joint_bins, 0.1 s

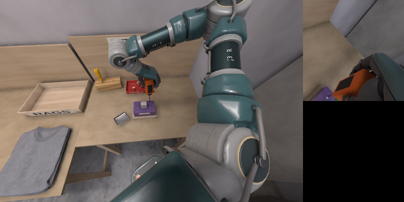R joints 118 47 -121 118 -85 109 -10, 424 -243 260, 1 0 -100, -26 -96 0, 36, tips 16 21 124, 20 72 125, 4 72 125, -13 70 122, -28 68 109. Torso joints 802. Base. Head -35 56. Camera 111 -45 651, 46 -31 -83, -57 -82 0

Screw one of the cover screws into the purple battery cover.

128 128 128 128 128 128 128 55 127 128 128 128 128 128 128 128 128 128 128 128 128 128 128 128 128 128 128 128 128
